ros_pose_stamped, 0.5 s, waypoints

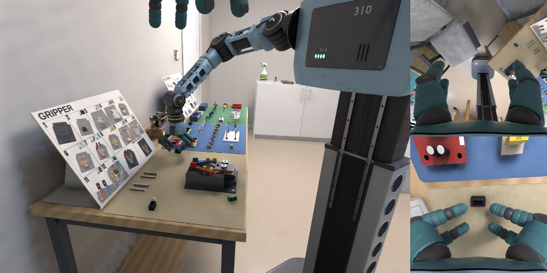R 346 -498 14, 0 0 -100, -74 67 0, 31, tips 19 -23 110, 19 24 109, -19 23 109, -19 -23 109. L 563 87 448, 0 0 -100, 0 -100 0, 112, tips 19 66 131, 19 -66 131, -19 -66 131, -19 66 131. Base. Camera 695 350 401, -47 -82 -33, -87 50 0
right_pose: {position: {x: 0.3458, y: -0.4981, z: 0.0137}, orientation: {x: -0.406, y: 0.914, z: -0.002, w: 0.000}}
right_gripper: {position: 0.0309}
right_thumb: {thumb_x: 0.0186, thumb_y: -0.0235, thumb_z: 0.1097}
right_index: {index_x: 0.0186, index_y: 0.0236, index_z: 0.1088}
right_middle: {middle_x: -0.0186, middle_y: 0.0235, middle_z: 0.1093}
right_ring: {ring_x: -0.0186, ring_y: -0.0234, ring_z: 0.1092}
left_pose: {position: {x: 0.5629, y: 0.0866, z: 0.4477}, orientation: {x: -1.000, y: 0.000, z: 0.001, w: 0.001}}
left_gripper: {position: 0.1117}
left_thumb: {thumb_x: 0.0186, thumb_y: 0.0661, thumb_z: 0.1310}
left_index: {index_x: 0.0186, index_y: -0.0661, index_z: 0.1310}
left_middle: {middle_x: -0.0186, middle_y: -0.0661, middle_z: 0.1310}
left_ring: {ring_x: -0.0186, ring_y: 0.0662, ring_z: 0.1310}
base: {forward: 0.0000, left: 0.0000, turn_left: 0.000}

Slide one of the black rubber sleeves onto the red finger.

right_pose: {position: {x: 0.3461, y: -0.4992, z: -0.0023}, orientation: {x: -0.406, y: 0.914, z: -0.002, w: 0.001}}
right_gripper: {position: 0.0175}
right_thumb: {thumb_x: 0.0186, thumb_y: -0.0175, thumb_z: 0.1087}
right_index: {index_x: 0.0186, index_y: 0.0178, index_z: 0.1098}
right_middle: {middle_x: -0.0186, middle_y: 0.0185, middle_z: 0.1093}
right_ring: {ring_x: -0.0186, ring_y: -0.0184, ring_z: 0.1092}
left_pose: {position: {x: 0.5630, y: 0.0866, z: 0.4477}, orientation: {x: -1.000, y: 0.000, z: 0.001, w: 0.000}}
base: {forward: 0.0001, left: 0.0000, turn_left: 0.000}
